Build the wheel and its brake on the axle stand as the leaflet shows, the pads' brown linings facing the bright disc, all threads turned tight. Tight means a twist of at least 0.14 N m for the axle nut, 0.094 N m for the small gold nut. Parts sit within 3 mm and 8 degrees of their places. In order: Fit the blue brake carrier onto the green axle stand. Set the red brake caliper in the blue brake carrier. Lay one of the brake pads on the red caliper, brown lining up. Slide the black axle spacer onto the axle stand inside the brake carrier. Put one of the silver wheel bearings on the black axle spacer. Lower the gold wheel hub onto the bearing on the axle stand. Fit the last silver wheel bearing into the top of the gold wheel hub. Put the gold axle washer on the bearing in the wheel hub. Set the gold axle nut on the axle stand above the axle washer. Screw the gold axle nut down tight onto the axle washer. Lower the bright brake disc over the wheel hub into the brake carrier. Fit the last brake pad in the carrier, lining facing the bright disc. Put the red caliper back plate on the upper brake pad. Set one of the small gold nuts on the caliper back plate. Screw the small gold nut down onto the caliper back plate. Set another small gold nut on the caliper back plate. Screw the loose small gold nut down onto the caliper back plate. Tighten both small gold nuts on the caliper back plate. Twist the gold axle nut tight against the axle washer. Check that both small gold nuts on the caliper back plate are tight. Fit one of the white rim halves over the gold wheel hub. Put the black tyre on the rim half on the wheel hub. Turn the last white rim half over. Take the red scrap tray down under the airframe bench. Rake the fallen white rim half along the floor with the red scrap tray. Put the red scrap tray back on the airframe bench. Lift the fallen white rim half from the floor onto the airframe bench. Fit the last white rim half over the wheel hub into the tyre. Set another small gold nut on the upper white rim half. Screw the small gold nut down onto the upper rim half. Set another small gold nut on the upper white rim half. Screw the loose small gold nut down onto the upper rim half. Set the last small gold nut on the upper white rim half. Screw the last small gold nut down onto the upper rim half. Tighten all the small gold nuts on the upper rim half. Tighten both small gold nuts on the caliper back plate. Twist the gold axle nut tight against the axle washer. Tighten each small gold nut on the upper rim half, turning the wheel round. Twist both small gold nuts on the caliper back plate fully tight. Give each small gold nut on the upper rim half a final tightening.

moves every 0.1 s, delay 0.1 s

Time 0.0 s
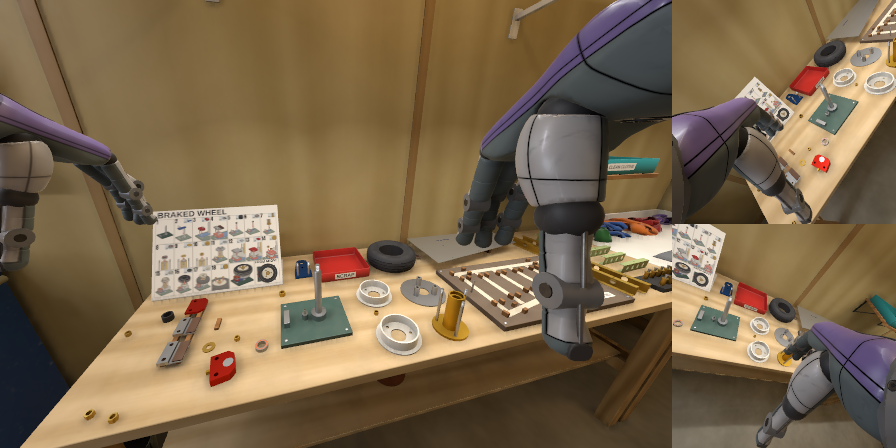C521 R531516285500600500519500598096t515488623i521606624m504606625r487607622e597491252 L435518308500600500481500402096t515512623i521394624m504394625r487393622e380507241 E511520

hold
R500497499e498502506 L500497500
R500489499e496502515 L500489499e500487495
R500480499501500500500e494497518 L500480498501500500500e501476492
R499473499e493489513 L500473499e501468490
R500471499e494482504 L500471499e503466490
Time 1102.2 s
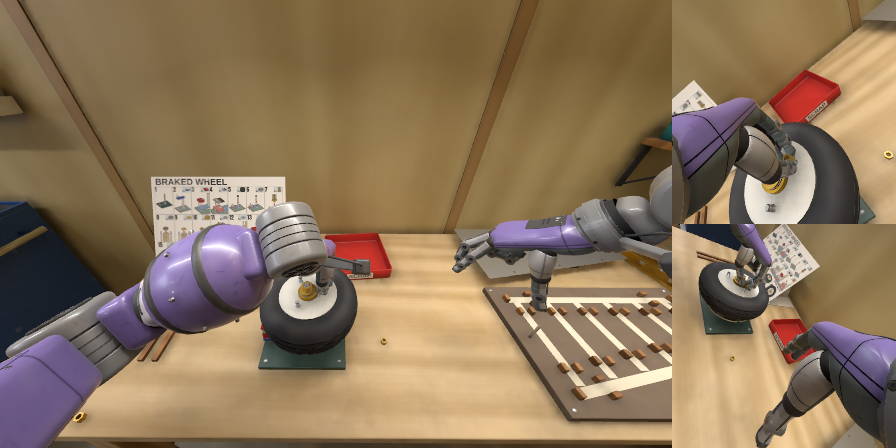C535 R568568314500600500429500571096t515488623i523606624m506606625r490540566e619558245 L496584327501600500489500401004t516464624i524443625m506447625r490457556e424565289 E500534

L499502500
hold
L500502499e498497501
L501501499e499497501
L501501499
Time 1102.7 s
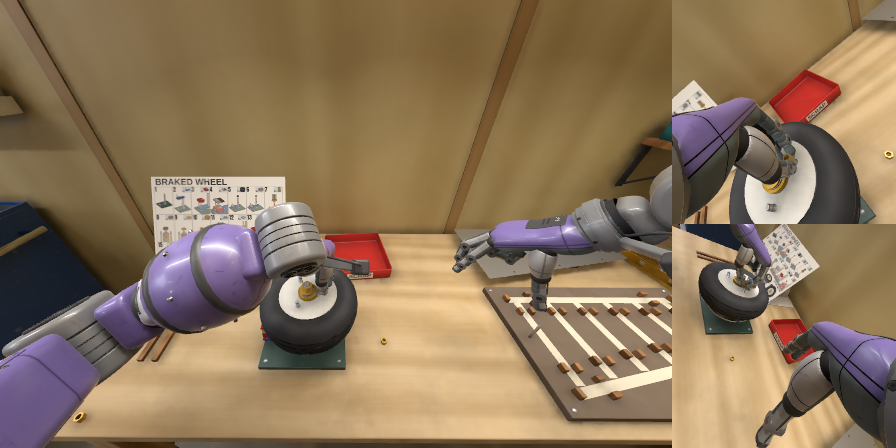C535 R568568314500600500429500571096t515488623i523606624m506606625r490540566e619558245 L496584327501600500489500401004t516464624i524443625m506447625r490457556e424565289 E500534

L502502500
L502502501
L501501502
L499501502
L498501501
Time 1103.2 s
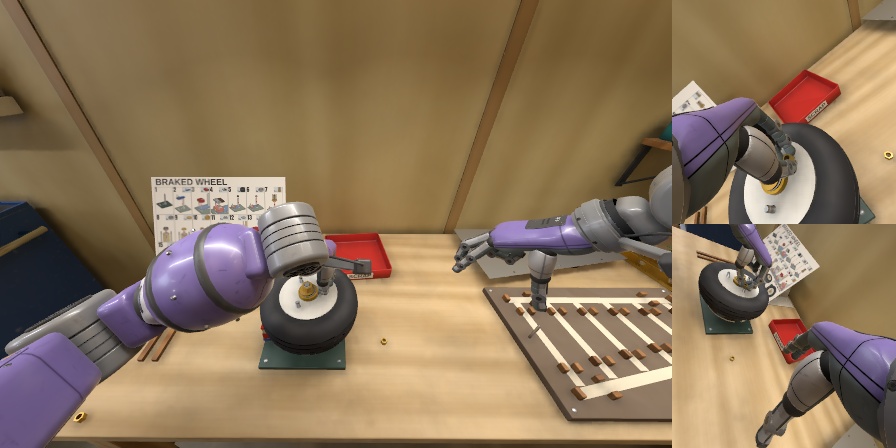C535 R568568314500600500429500571096t515488623i523606624m506606625r490540566e619558245 L496584327500600500489500401004t516464624i524443625m506447625r490457556e424565289 E500534

L498500500
L498500498
L499500497
L500500497
L502500498
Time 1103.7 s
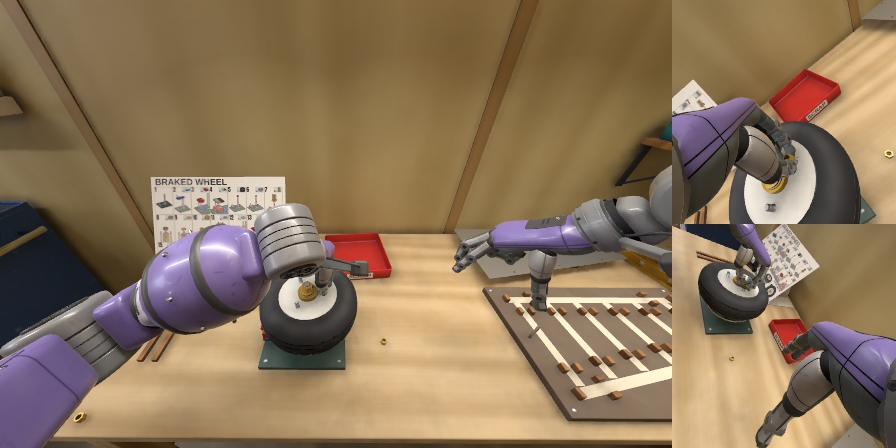C535 R568568314500600500429500571096t515488623i523606624m506606625r490540566e619558245 L495584327501600500489500401004t516463624i524443625m506447625r490457556e423565289 E500534

L503500499
L502500501
L502500502
L500500501t498490497i499506499m500504499
L499500501t498492497i499505499m500503499
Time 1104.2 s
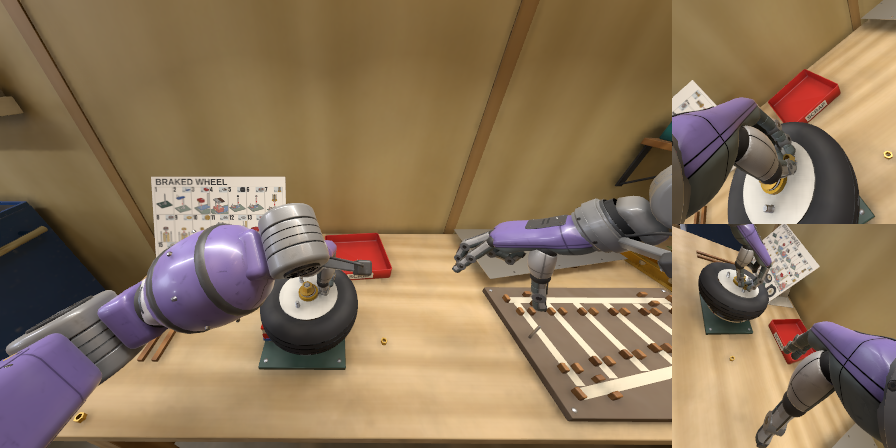C535 R568568314500600500429500571096t515488623i523606624m506606625r490540566e620558245 L496584327500600500489500401004t516463624i524443625m506447625r490457556e424565289 E500534

L499500500
hold
L499501499
hold
hold
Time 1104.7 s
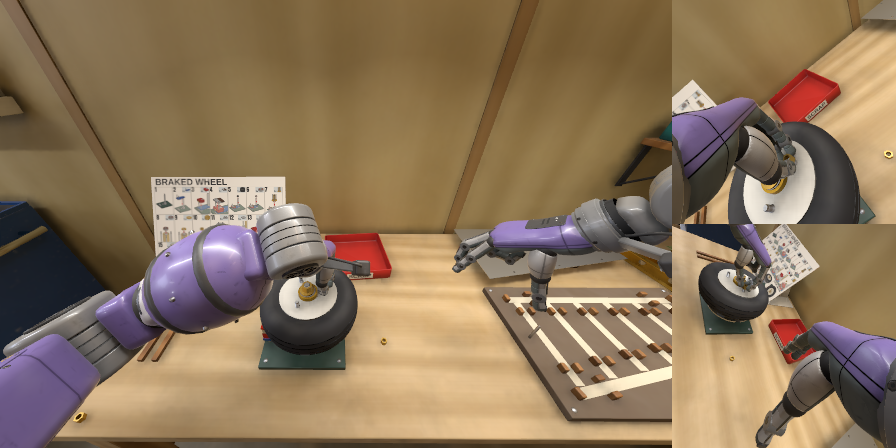C535 R568568314500600500429500571096t515488623i523606624m506606625r490540566e619558245 L496585327500600500489500401004t515463624i524443626m506446626r490457556e424565289 E500534

hold
L500504500
L500507500
hold
hold
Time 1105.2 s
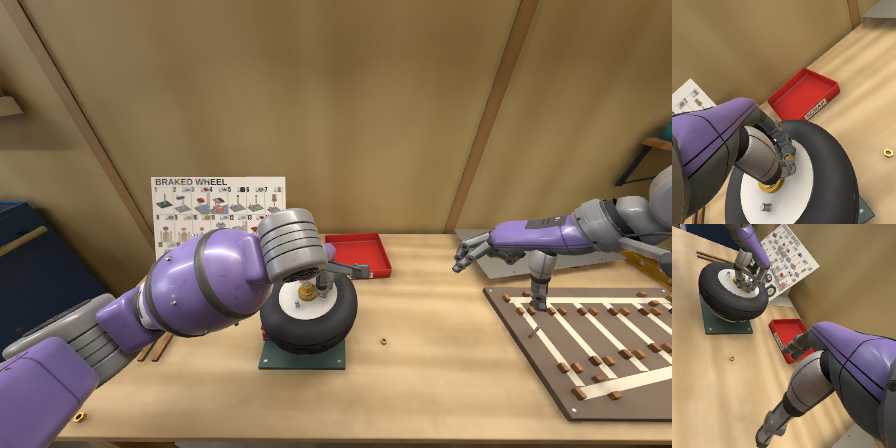C535 R568568314500600500429500571096t515488623i523606624m506606625r490540566e619558245 L496586327501600500489500401004t515463624i524443626m506446625r490457556e424566288 E500534

Lt500490497i499506498m500504498
Lt500489497i498506498m500505498
L500501500500502500500t500488496i498507497m500506497
L500501500500508500500
L501500500500517500500i498507498
L501500500500528500500
L500500500500536500500
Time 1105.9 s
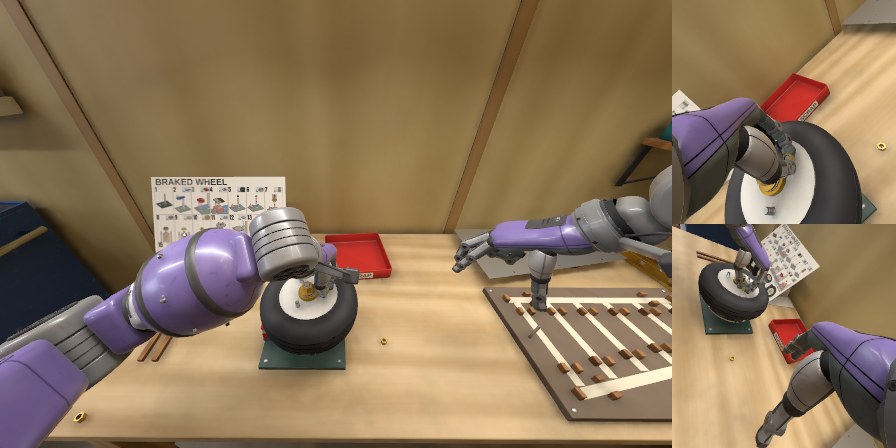C535 R568568314500600500429500571096t515488623i523606624m506606625r490540566e620558245 L496586327500600500473500404004t516463624i524443626m506446625r490457556e421565287 E500534

L500500500500533500500
L500500500500524500500
L501500500500513500500
L500500500500505500500
hold
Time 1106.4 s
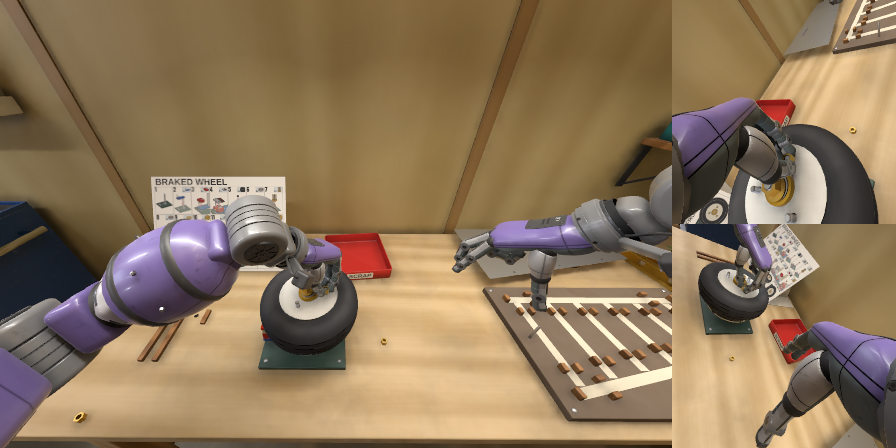C535 R568568314500600500429500571096t515488623i523606624m506606625r490540566e620558245 L496586327500600500435500424004t516463624i524443626m506446625r490457556e413563284 E500534

hold
L501499500500498500500t500493497i499505498m500503498
L501497500499496500500t500497499i500502499m500501499
L501497500496493503500t500501500i500499500m500499500
L502499501492489505500t500501500i500498500m500499500
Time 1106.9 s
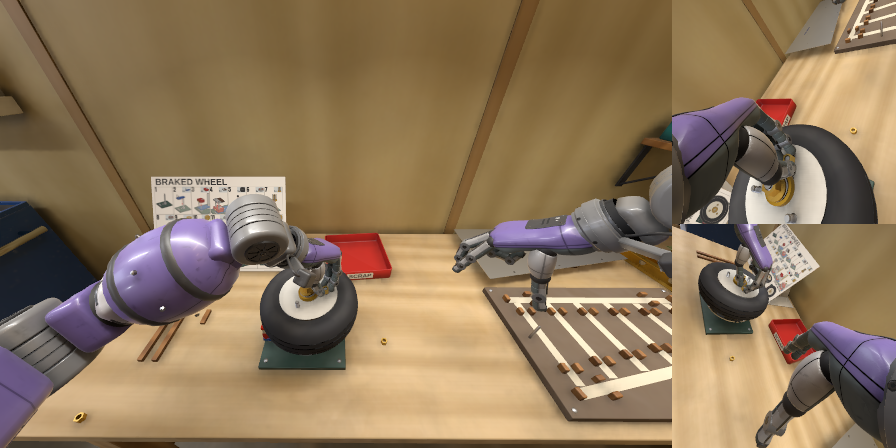C535 R568568314500600500429500571096t515488623i523606624m506606625r490540566e620558245 L496586327500600499438499422005t516464624i525442626m506446625r490457556e414563284 E500534

L502500502490479506500t500502500i499498500m500498500e521492516
L501501502489469506500t500502500i499498500m500498500
L500502502489463505500t500505500i499495500m500493500r500501502
L500503502489464503500i500497499m500492499r500501505e521490514
L500502501493477502500t500502500r500501505
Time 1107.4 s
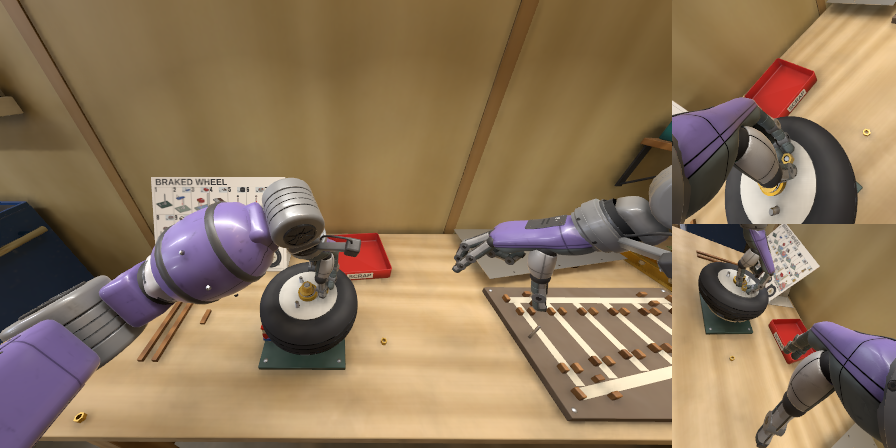C535 R568568314500600500429500571096t515488623i523606624m506606625r490540566e619558245 L496586327497598479480478404015t515468624i524438626m506440625r490457557e424560291 E500534

Lm500498500r500501505
Lm500501500r500501505
L500500500500500500500r500502504
Lt500498500i500501500m500502500r500501503
L500501500500502500500t500496500i500504500m500504500
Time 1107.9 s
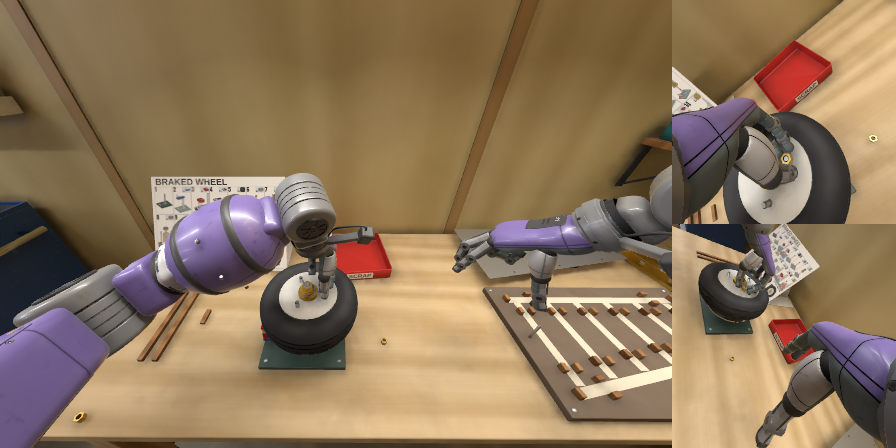C535 R568568314500600500429500571096t515488623i523606624m506606625r490540566e619558245 L496586327499597474494474404018t515469624i524437625m506437625r490460565e427558294 E500534

L500501500500503500500
L500500500500504500500t499497500i500504500m500504500
L500500500500505500500t499497500i500504500m500504500
L500500500500508500500t500501500i500504500m500499500
L500500500500514500500t500498500i499500500m500501500
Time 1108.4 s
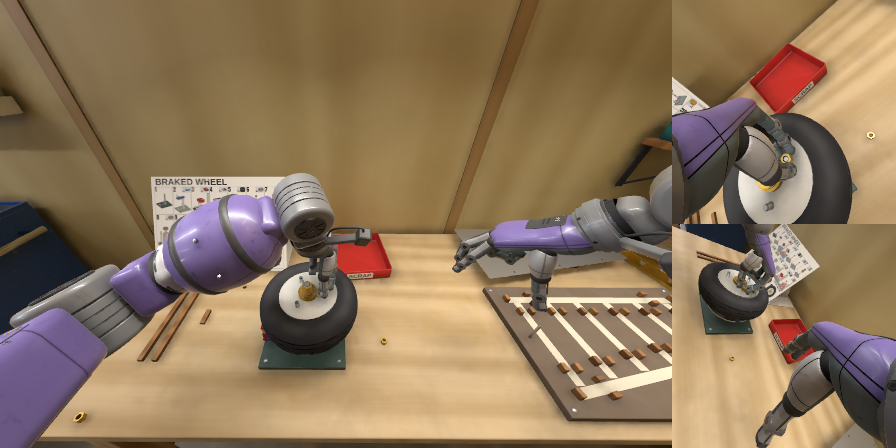C535 R568568314500600500429500571096t515488623i523606624m506606625r490540566e619558245 L496586327497597475487474404010t515466624i524442625m506442625r490460566e426558293 E500534

L501500499500530500500t501492498i499502499m500503499r500500498
L501500499500546500500t501489496i499503498m500505498r500500497e487492498
L501500499500554500500t500489496i499505498r500500497
L501500499500556500500i499506498m500504498r500500497
L502500499500556499500t499489497i499507498m500505498r500500497
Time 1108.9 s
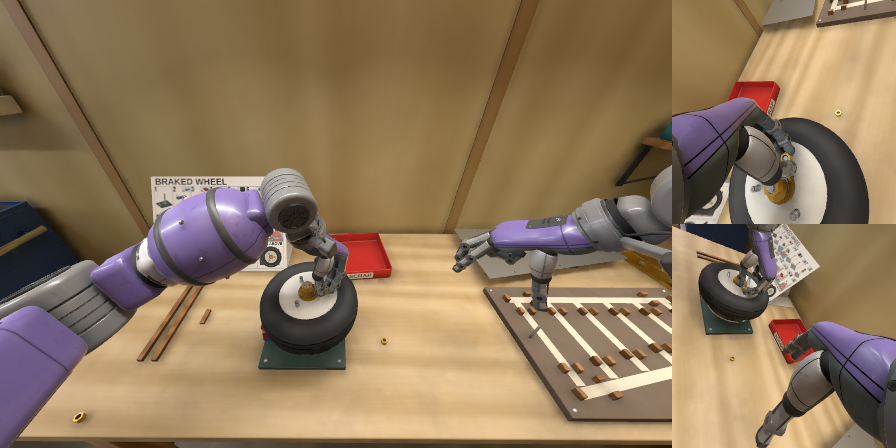C535 R568568314500600500429500571096t515488623i523606624m506606625r490540566e620558245 L496586327481597482429474434006t517463623i524442625m506443625r490460563e422555293 E500534

L501500499500556499500t500489496i499506498r500500497
L501500499500557500500t500488496r500500497
L500500499500555500500i498506498m500505498r500499497
L500500498500557500500
L499500498501557500500
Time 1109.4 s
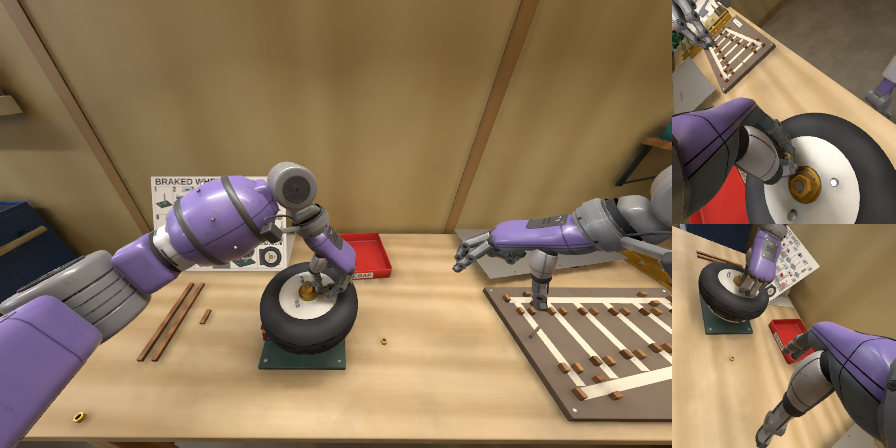C535 R568568314500600500429500571096t515488623i523606624m506606625r490540566e620558245 L496586327475597506406475524004t520462623i524442625m506444624r490459558e426553295 E500534

L499500499501557500500t494491497i499508497r500499498
L499500500501556500500e521483510
L499501500500556501500e516468511
L499500501501552501500e513464510
L499500501500534500500
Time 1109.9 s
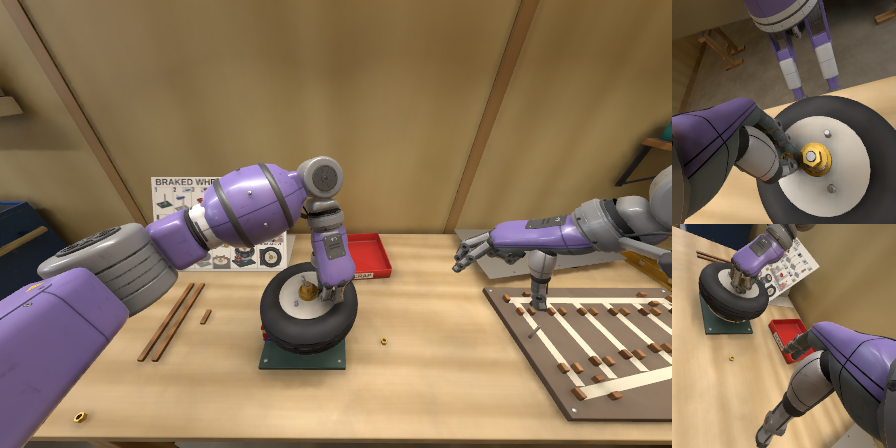C535 R568568314500600500429500571096t515488623i523606624m506606625r490540566e620558245 L496586327493597524470475592004t518462624i525442625m506444624r490458556e436546300 E500534

L499500501500513500500
hold
L500500501
Lt498492497i498506498m500504498r500499500
L500500501501498501500t499497499i499502499m500501499
